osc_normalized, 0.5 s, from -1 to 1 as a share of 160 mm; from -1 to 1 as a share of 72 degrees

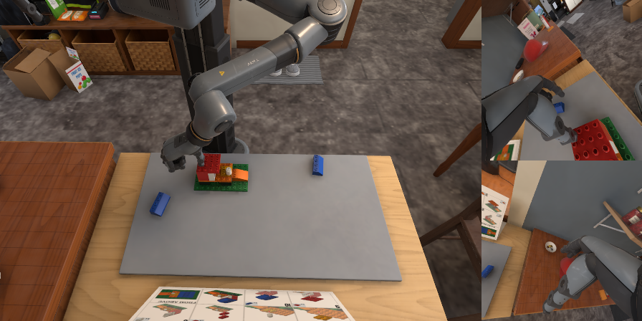R 526 42 476, 0 0 -100, 100 0 0, 96, tips 17 -13 122, 29 106 123, 6 107 125, -18 107 121. L 451 288 115, 1 0 -100, -54 84 0, 50, tips 17 -1 124, 28 -92 125, 6 -44 75, -13 -40 67. Base. Camera 768 632 743, -51 -27 -81, -45 89 -2

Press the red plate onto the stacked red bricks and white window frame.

[0.000, 0.000, 0.000, 0.000, 0.000, 0.000, -1.00, 0.000, 0.000, 0.000, 0.000, 0.000, 0.000, 0.000, 0.000, 0.000, 0.000, 0.000, 0.000, -0.134, -0.023, 0.006, 0.000, 0.000, 0.000, -0.06, 0.000, 0.000, 0.000, 0.000, 0.000, 0.000, 0.000, 0.000, 0.000, 0.000, 0.000, 0.000, 0.000, 0.000, -0.001]
